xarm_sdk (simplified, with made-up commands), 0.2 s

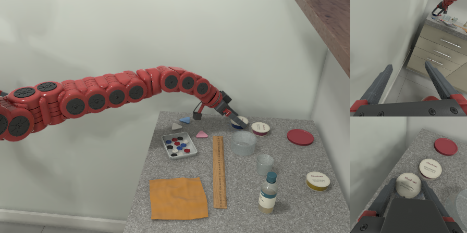R 814 -536 25, 55 -46 -70, -64 -77 0, 62. L 460 255 7, 55 -71 -44, -63 -70 34, 80. Camera -159 -925 696, 69 48 -54, 56 -83 0
right.set_servo_cartesian([814.4, -535.6, 24.6, 179.8, -45.5, -39.7])
right.set_gripper_position(661)
left.set_servo_cartesian([459.7, 255.0, 6.8, 142.5, -56.1, -9.6])
left.set_gripper_position(850)

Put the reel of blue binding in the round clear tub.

right.set_servo_cartesian([812.3, -537.3, 46.1, 179.9, -45.0, -39.3])
right.set_gripper_position(622)
left.set_servo_cartesian([459.8, 254.8, 6.7, 142.5, -56.2, -9.7])
